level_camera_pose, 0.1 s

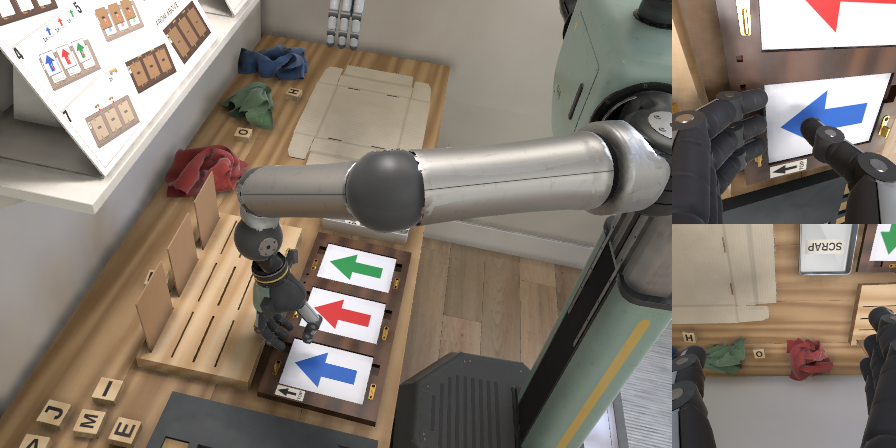R 67 555 1195, 0 100 0, -15 0 -99, 126, tips 0 -75 145, 23 74 147, 0 74 147, -23 74 147. L -5 905 671, 28 96 -9, 91 -29 -29, 27, tips 0 23 145, 23 -22 146, 0 -22 146, -23 -21 146. Base. Camera 963, 5 68 73, 100 -8 0
R517639549500600500485500401126t500500500i500500500m500500500r500500500 L499726418528596491591471471027t500500500i500500500m500500500r500500500 B500500500

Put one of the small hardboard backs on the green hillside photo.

L498718422526595484581469450020t500497500i500504500m500504500r500503500
